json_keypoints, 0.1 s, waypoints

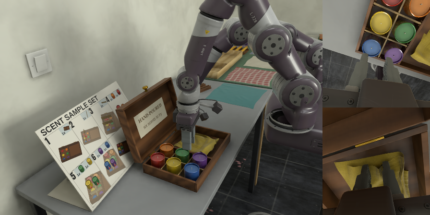R 442 109 22, 1 1 -100, -12 -99 -1, 24. L 332 316 153, 1 0 -100, 20 -98 0, 31. Base. Camera -6 961 650, 50 -74 -45, -84 -53 -6
{"right": {"points": [441.1, 108.5, 142.3, 444.5, 131.1, 22.5, 439.3, 87.2, 22.2]}, "left": {"points": [331.6, 316.4, 273.0, 337.3, 291.3, 153.1, 327.4, 341.0, 152.9]}, "base": [0.0, 0.0, 0.000]}

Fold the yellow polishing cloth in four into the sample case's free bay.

{"right": {"points": [440.7, 108.3, 142.5, 443.5, 126.1, 22.6, 439.8, 92.0, 22.4]}, "left": {"points": [331.2, 316.1, 273.1, 336.5, 291.3, 153.1, 326.9, 341.0, 153.1]}, "base": [0.0, 0.7, 0.000]}
